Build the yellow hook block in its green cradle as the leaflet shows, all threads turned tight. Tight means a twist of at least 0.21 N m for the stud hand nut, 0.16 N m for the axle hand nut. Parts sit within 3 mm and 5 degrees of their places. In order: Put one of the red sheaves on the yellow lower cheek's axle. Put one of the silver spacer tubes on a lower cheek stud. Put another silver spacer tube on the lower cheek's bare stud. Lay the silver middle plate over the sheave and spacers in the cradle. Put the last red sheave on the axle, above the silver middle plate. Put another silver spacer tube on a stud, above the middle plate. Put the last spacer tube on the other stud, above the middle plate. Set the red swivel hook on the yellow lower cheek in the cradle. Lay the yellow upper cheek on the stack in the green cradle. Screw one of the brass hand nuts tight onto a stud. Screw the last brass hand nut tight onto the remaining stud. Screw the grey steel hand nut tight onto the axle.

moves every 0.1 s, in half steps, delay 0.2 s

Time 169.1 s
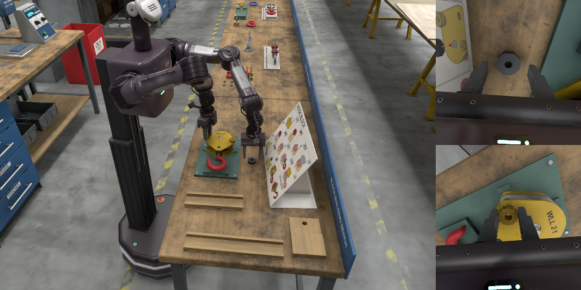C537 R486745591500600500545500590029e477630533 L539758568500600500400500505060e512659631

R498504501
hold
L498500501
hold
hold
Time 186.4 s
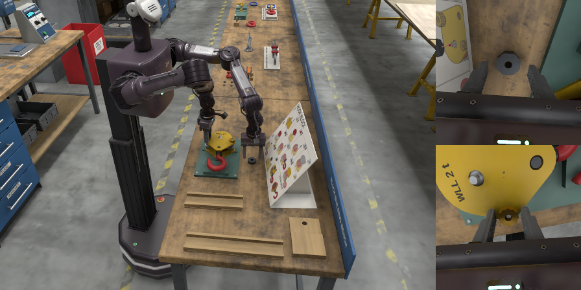C537 R486748591500600500494500400038e478631535 L539758568500600500400500505060e512659631

R498498501502388499500
R497498500500388500500
R497500500500388500500e493482518
R498500501500388500500e496490511
R497498500500388500500e500500500
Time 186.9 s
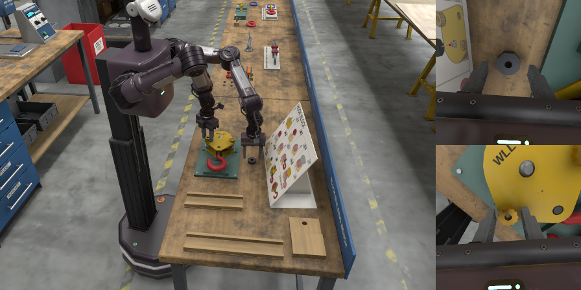C537 R486748591500600500585500447038e475623541 L539758568500600500400500505060e512659631

R499498498500388500500e500498500
R499500498500386500500e500500500
R498500501500386500500e502506493
R497498502500388500500e500502497
R497498500502388499500e500500497
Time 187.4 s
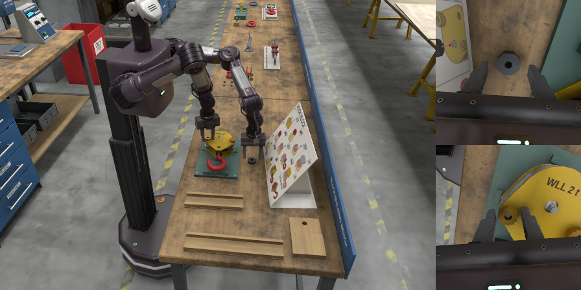C537 R486748591500600500587500550038e475623541 L539758568500600500400500505060e512660631

R497498500500392500481
R497498500499408498500
R498500501499432498500
R498500501500462500500
R498502501
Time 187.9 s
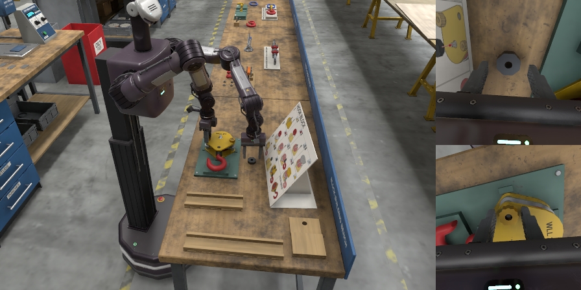C537 R486748591500600500515500599032e473619545 L539758568500600500400500505060e512659631

hold
hold
hold
R497502500500528500500
R497502500500558500500
R497502500500584500500
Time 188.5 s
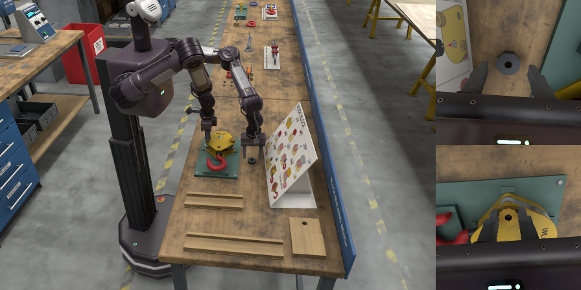C537 R486748591500600500512500599029e473620545 L539758568500600500400500505060e512660631

R498502501500604500500
R498500501500614500500
R498500501502616499500
R498500501502616499500
R498500501502614499500
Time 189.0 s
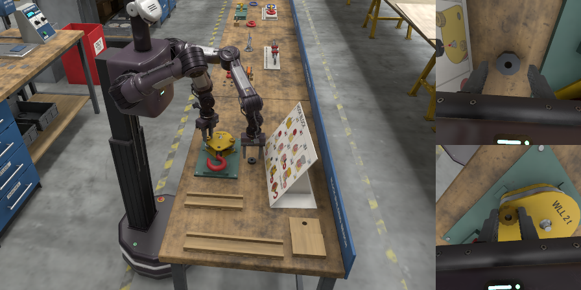C537 R486748591500600500584500554029e477628537 L539758568500600500400500505060e512659631

R498500501502612499500
R498500501500612500500
R498500501500614500500
R498500501500614500500e505532476
R500500500502612499500
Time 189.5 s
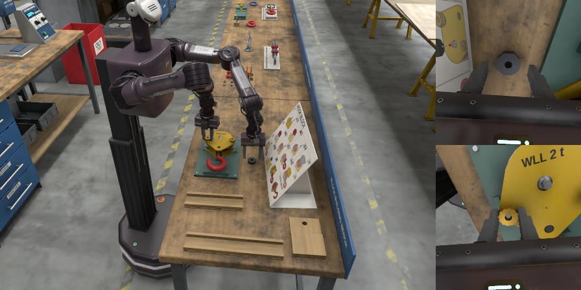C537 R486748591500600500581500442029e479638530 L539758568500600500400500505060e512659631

R500500500500612500500
R499500498500614500500e502528483
R497500500500614500500
R497500500500614500500
R497500500500612500500e500524487
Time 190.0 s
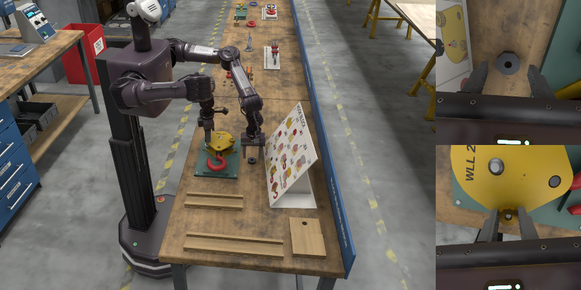C537 R486748591500600500498500400029e480646526 L539758568500600500400500505060e512659631

R497500500500612500500e500504500
R497500500500614500500
R498500501500614500500e500498500
R497500500500608500500
R497500500500580500500e500508493
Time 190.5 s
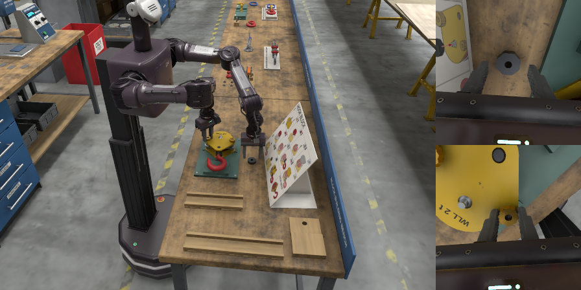C537 R486748591500600500411500454029e480649525 L539758568500600500400500505060e512659631

R497498500500552500500e499502496
R497498500500540500500e499488506
R497498500500538500500e499486506
R498498501500538500500
R498498501500542500500
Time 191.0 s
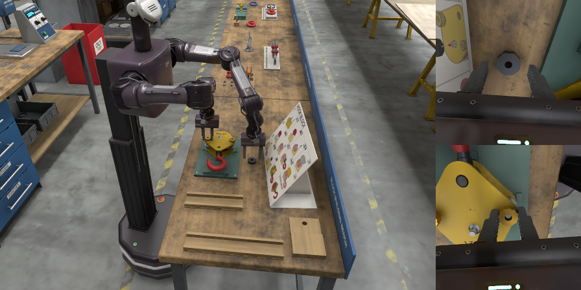C537 R486748591500600500401500515029e480648525 L539758568500600500400500505060e512660631

R498498501500568500500e500506497
R498498501500594500510e500496500
R497498500500590500500
R499498498500564500500
R499498498500510500500
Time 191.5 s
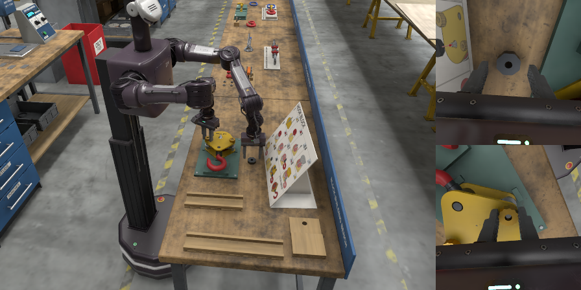C537 R486748591500600500429500571029e480650525 L539758568500600500400500505060e512659631

R497498500500458500500e499484506
R496500501500420500500
R498500501500398500500
R498498501500390500500e498470511
R498498501500388500500
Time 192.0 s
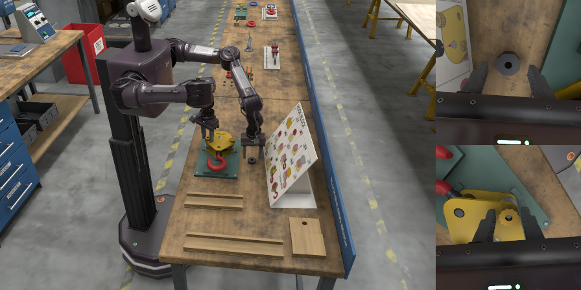C537 R486748591500600500414500551039e480646526 L539758568500600500400500505060e512660631

R497500500500386500500e496466515
R497500500500386500500
R498498501500388500500
R498498501500388500500e494466519
R498498501502388499500
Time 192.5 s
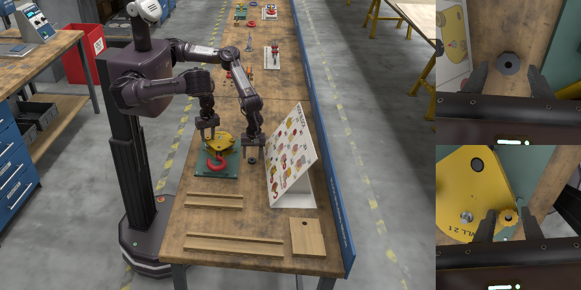C537 R486748591500600500414500449039e479637530 L539758568500600500400500505060e512659631

R497498500500388500500
R497498500499388498500e491466524
R497498500502388499500
R497500500500386500500
R500500500500388500500e488468531
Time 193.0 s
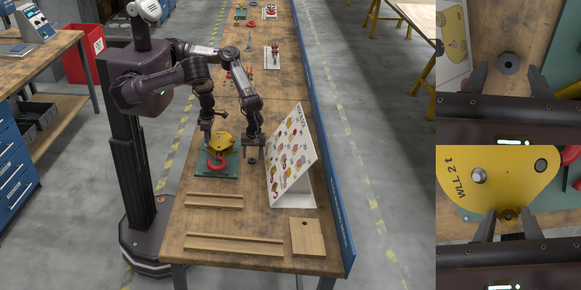C537 R486748591500600500503500400039e477628537 L539758568500600500400500505060e512660631

R498498501500388500500e491476524
R498498501500386500500e496490508
R497500500500388500500e500502497
R497500500502388499500e498498501
R497498500500388500500e500500497
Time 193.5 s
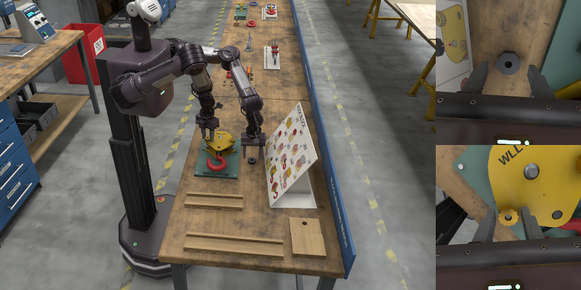C537 R486748591500600500590500456039e475623542 L539758568500600500400500505060e512660631

R497498500500388500500e502506493
R498498501500388500500e502500499
R497498500500388500500e502502499
R497500500500386500500
R497500500500390500481
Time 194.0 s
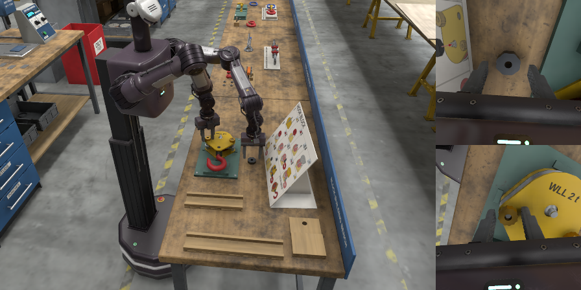C537 R486748591500600500582500557039e475623541 L539758568500600500400500505060e512659631

R498498501499410498500
R498498501500434500500
R497500500500462500500
R499502498
hold
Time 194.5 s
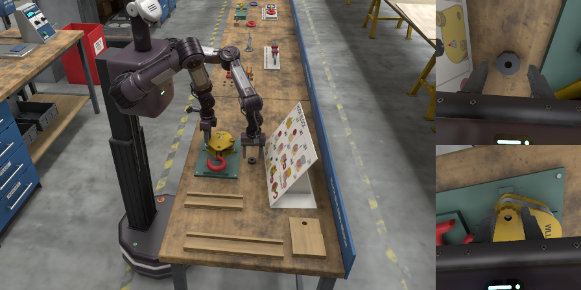C537 R486748591500600500513500599030e472618547 L539758568500600500400500505060e512659631

hold
R500502500500526500500
R500502500500554500500
R500502500500578500500
R500502500502598499500
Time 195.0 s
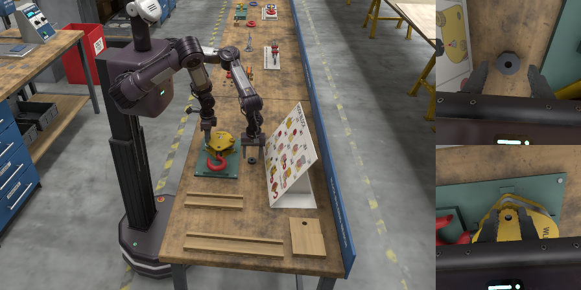C537 R486748591500600500523500597029e473620545 L539758568500600500400500505060e512660631

R500502500502606499500
R500502500500608500500
R500502500500608500500
R499502498500608500500
R499500498502608499500
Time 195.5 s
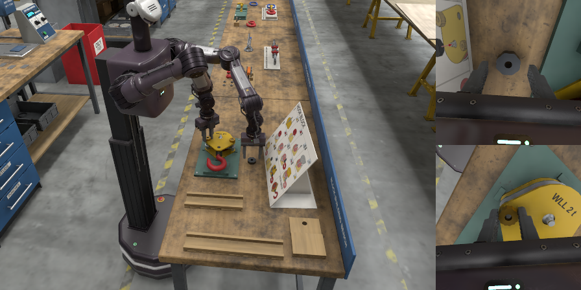C537 R486748591500600500595500532029e477628537 L539758568500600500400500505060e512660631

R499500498500608500500
R499500498500608500500e507532480
R499500498500608500500
R499500498500606500500
R497500500500604500500
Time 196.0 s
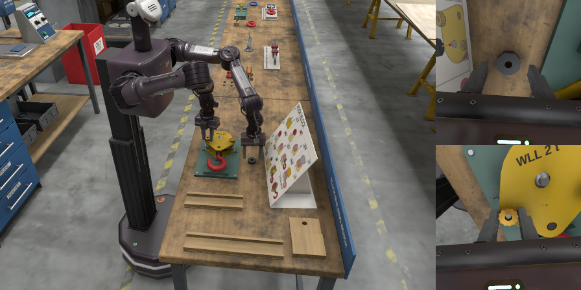C537 R486748591500600500583500444029e479636531 L539758568500600500400500505060e512659631

R497500500500606500500e504530485
R497500500500604500500
R497500500500586500500
R497500500500564500500
R497500500500548500500
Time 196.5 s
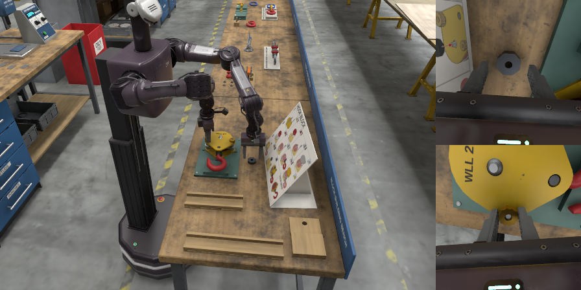C537 R486748591500600500500500400029e480645527 L539758568500600500400500505060e512660631

R497500500500538500500
R497500500500532500500
R497500500500530500500
R497500500500532500500
R497500500500530500500
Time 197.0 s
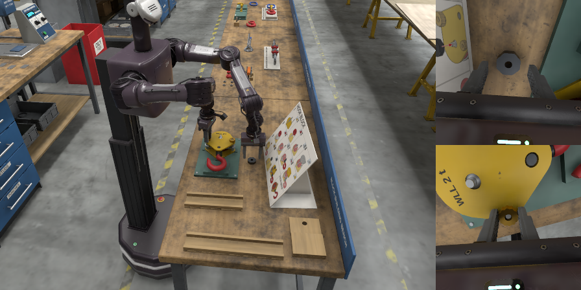C537 R486748591500600500460500408029e480648525 L539758568500600500400500505060e512660631

R497500500500522500500
R497500500500516500500e500500500
R497500500500512500500
R497500500500510500500
R497500500500510500500
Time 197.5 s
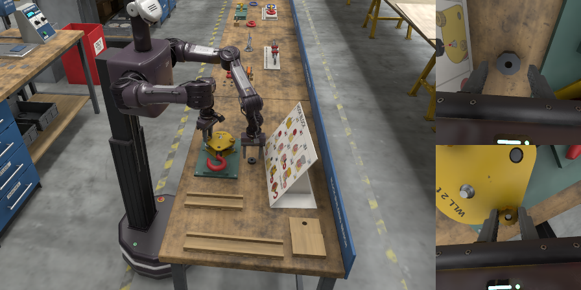C537 R486748591500600500441500419029e480649525 L539758568500600500400500505060e512659631

R497500500500512500500
R497500500500520500500
R497500500500528500500
R497500500500532500500e500494503
R497500500500532500500e499482506
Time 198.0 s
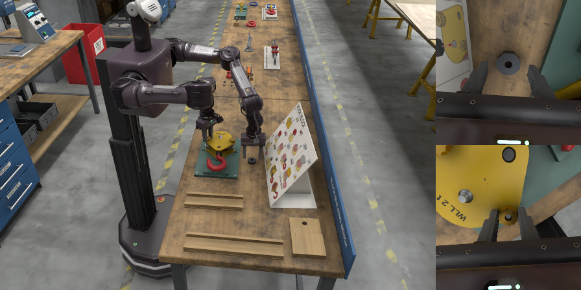C537 R486748591500600500430500428029e480650524 L539758568500600500400500505060e512659631

R497500500500524500500
R498500501500516500500
R498500501500512500500
R498500501500512500500
R497500500500512500500
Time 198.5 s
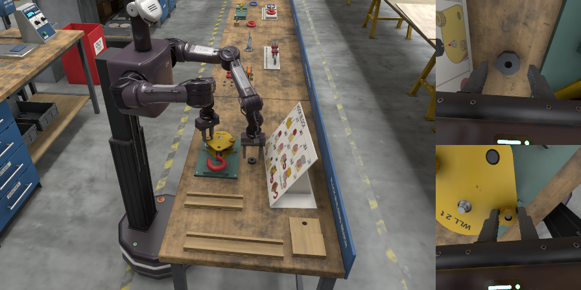C537 R486748591500600500416500445029e480649525 L539758568500600500400500505060e512660631

R499500498500512500500
R499500498500512500500
R497498500500500500500
hold
hold
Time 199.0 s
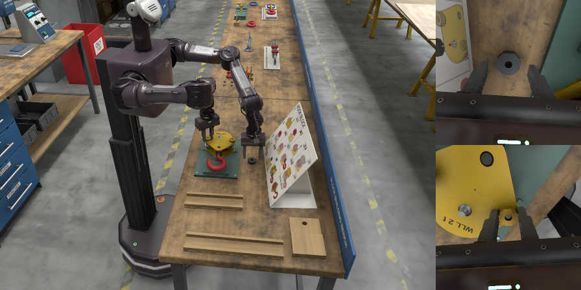C537 R486748591500600500412500453029e480649525 L539758568500600500400500505060e512660631

hold
hold
R497498500500504500500
R497498500500510500500
R497498500500514500500
R497498500500514500500
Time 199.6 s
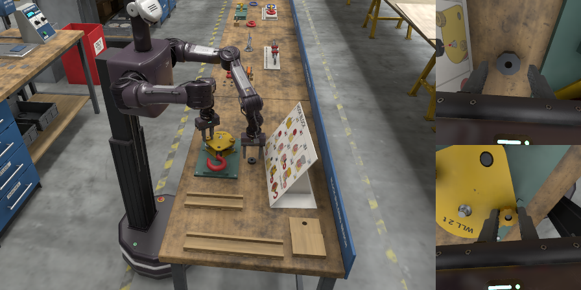C537 R486748591500600500411500455029e480650525 L539758568500600500400500505060e512660631

R497498500500510500500
hold
hold
R498498501500504500510 L497506500
L497516500
L497524500
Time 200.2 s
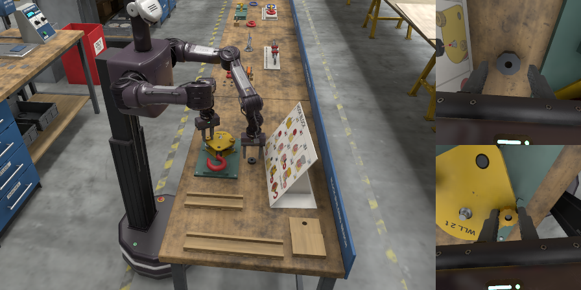C537 R486748591500600500409500459029e480650524 L539758568500600500400500505060e512660631

L496526501500500500473
R497500500 L497520502
L498514501
hold
hold
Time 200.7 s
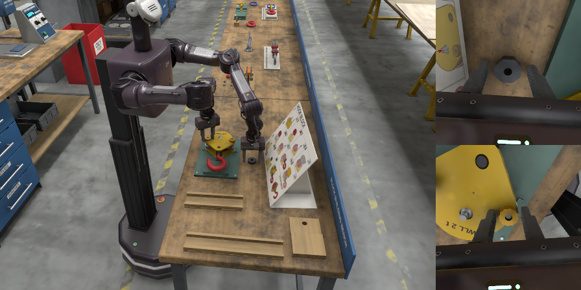C537 R486748591500600500408500460039e480650524 L539765568500600500400500505060e512664630

hold
hold
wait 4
L496496501
hold
hold
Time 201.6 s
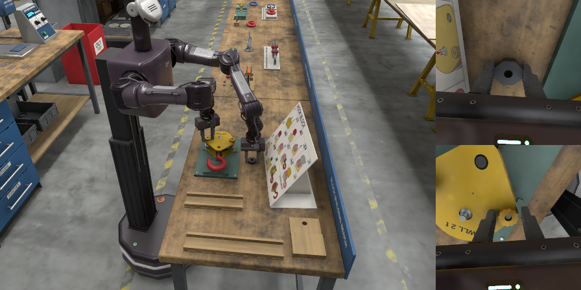C537 R486748591500600500408500460039e480650524 L539765568500600500400500505041e512664630

hold
R498488501e498486501 L497486500
R497478500e496472505 L496470501500498500500
R494472492e492462496 L492448506500496500500
R491472482e488468484 L486430511500490500500
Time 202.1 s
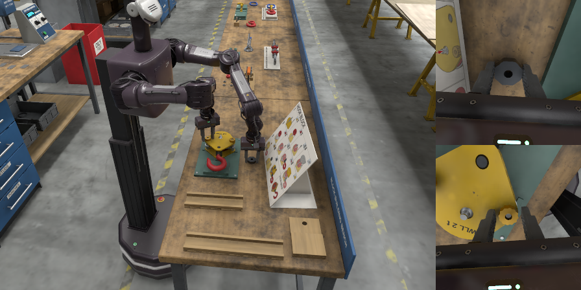C537 R486746591500600500408500460039e480647525 L539762568500600500400500504041e512662631

R486478461 L474420522500474500500e509450536
R482490439 L455424534500460500500e507438542
R477500420 L438440547500450500500e505440556
R472508409 L423456560501444502500e502454563
R469510406 L416468568501442502500e501470564
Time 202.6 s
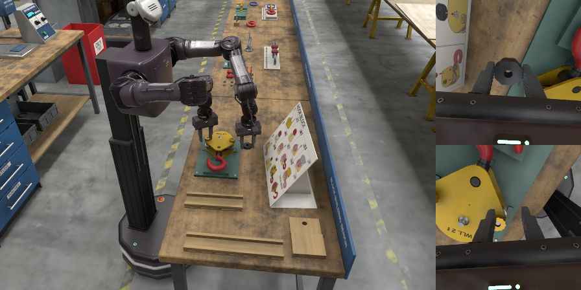C537 R483742578500600500408500461039e474641512 L529744575501600499403501476041e514648643

R469512406e438512414 L416480568501444502500e497474560
R471512404e429518416 L421490564501450502500e496484551
R471512404 L429496556501458502500e499498548
R473510408 L442502543501470502500e500506537
R474510412499500498500 L458510534501482502500
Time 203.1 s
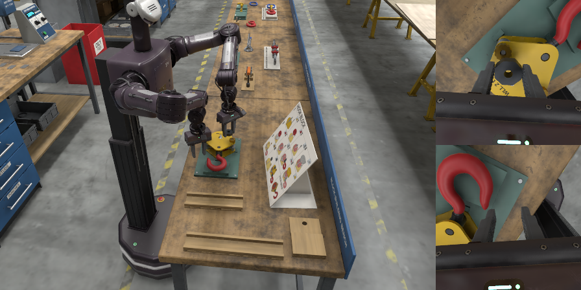C537 R475746549500600501408500460039e455644488 L506739593500600500428500431041e513642660

R476510421 L474514522
R478508431 L486512511500498500500
R485506446 L494506505
R487504460
R491502474
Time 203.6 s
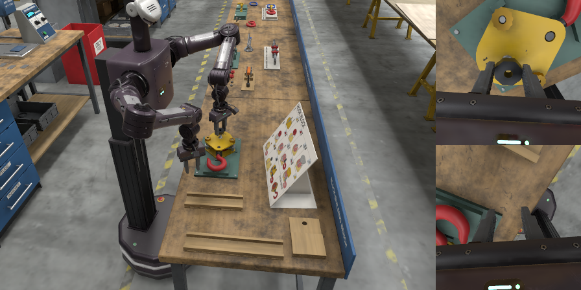C537 R470748530500600501408501460039e433647475 L501742597500600501431500427041e513644663

R495500486
R498500494
hold
hold
R497498502
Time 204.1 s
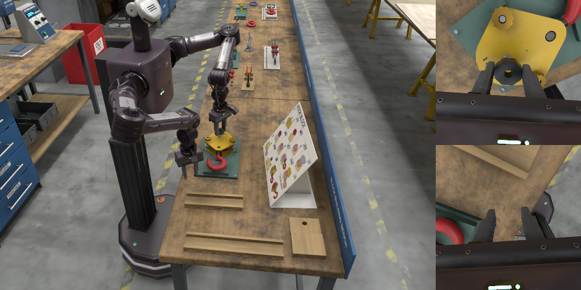C537 R469749526500600500408500460039e428648473 L502742597500600500431500427041e513644663

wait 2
R500498503
L500500503
R498498504
R498498504
hold
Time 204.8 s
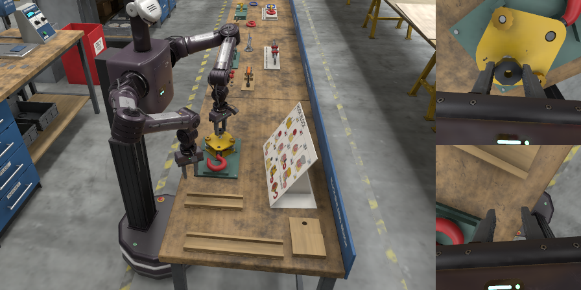C537 R469749526500600500408500461039e428648474 L502742597500600501431500427041e513644663

hold
L500504503
L500510503
L500512503
L498514501
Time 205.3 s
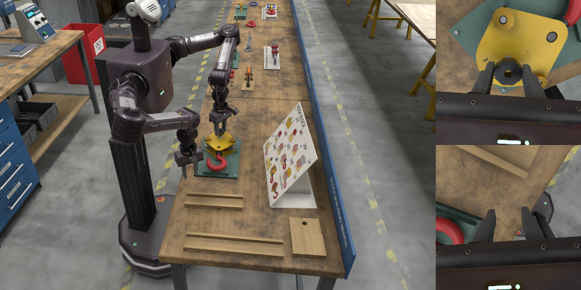C537 R469749527500600500408500460039e428648474 L502743597500600501431500427041e514645663

L498512501
L498510501
L500506503497500500500
L497504502
L497500502500500500500
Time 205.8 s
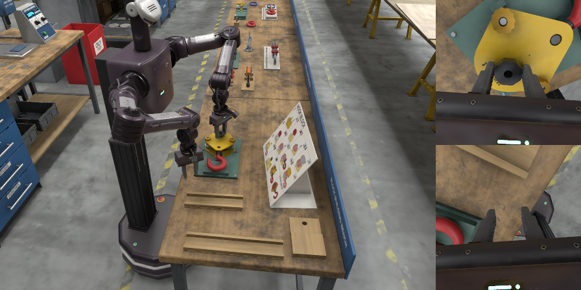C537 R469749527500600500408500460039e428648474 L502746597500600500431500427041e514647663

hold
hold
L497500502500526500500
L497500502500554500500e498488491
L497500502500580500500
L496500501500600500500
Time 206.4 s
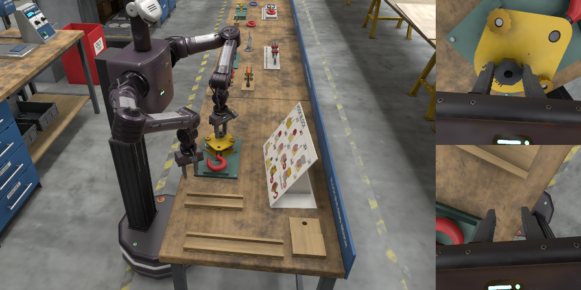C537 R469749527500600500408500460039e428648474 L502746597500600500418500442041e514645663

L496500501500610500500e496478485
L497500502500610500500
L497500502500610500500e495476486
L497500502499610498500
L497500502499612498500
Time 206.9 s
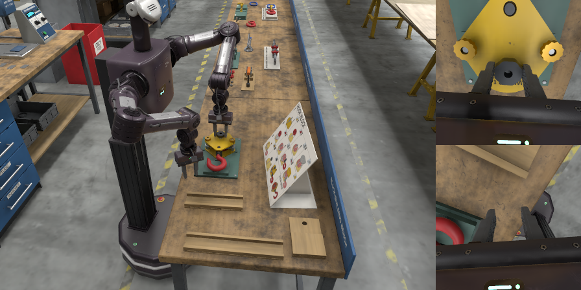C537 R469749527500600500408500460039e428648474 L502746597500600500407500538041e513639660

L497500502499612498500e492474483
L497500502499610498500
L497500502499610498500
L497500502499610498500e491476484
L497500502500610500500
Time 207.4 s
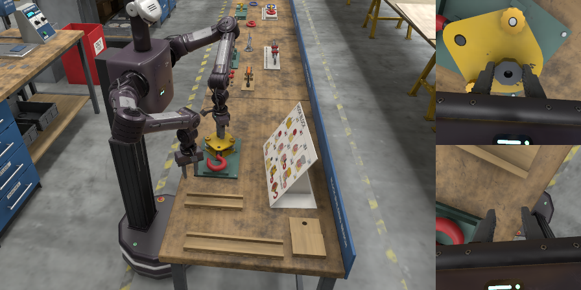C537 R469749527500600500408500460039e428648474 L502747597500600500487500599041e511633656

L497500502500610500500
L497500502500610500500e500496500
L498500501500612500500
L498500501500612500500e503506500
L498498501500610500500
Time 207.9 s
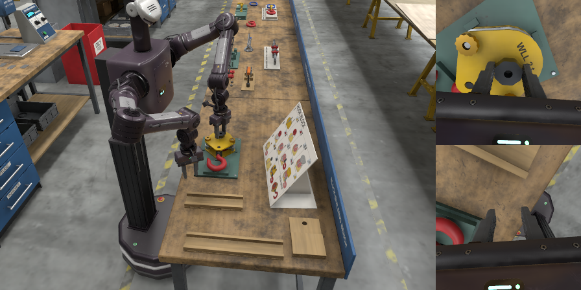C537 R469749527500600500408500460039e428648474 L502747597500600500580500560041e509628654

L498498501498610501500e502506503
L498498501498610501500
L498498501499610498500e501504502
L498498501499610498500
L498498501500612500500e503506500
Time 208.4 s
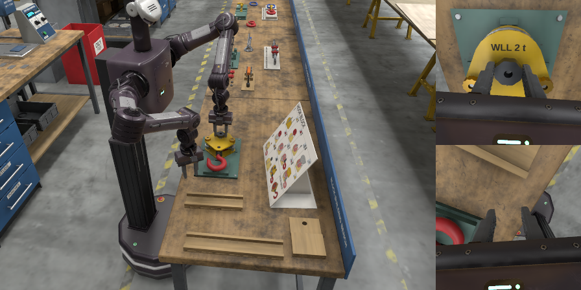C537 R469749527500600500408500460039e428648474 L502747597500600500588500452041e509629654

L497498500500612500500
L497498500500606500510
L497498500500590500509
L496498501500562500500
L496498501500510500500
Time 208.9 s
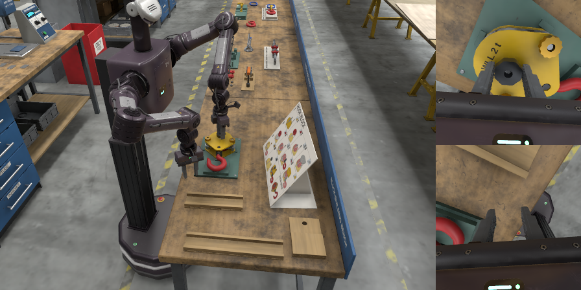C537 R469749527500600500408500460039e428648474 L502747597500600500518500402041e508626652

L498500504500460500500
L500500503500420500500
L500498503500396500500
L500500503500388500500
L498500501500388500500
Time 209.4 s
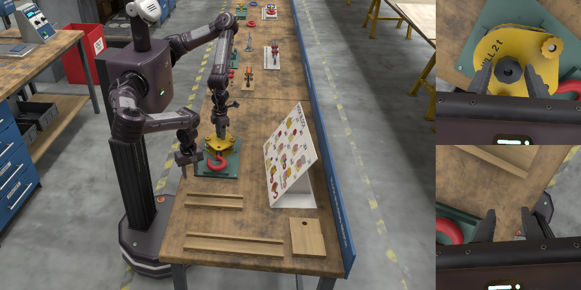C537 R469749527500600500408500460039e428648474 L502747597500600500557500418050e510630654

L498498501500388500500e509524516
L498498501499388498500
L500500503500388500500
L498500504500388500500
L498498501500386500500e506522511
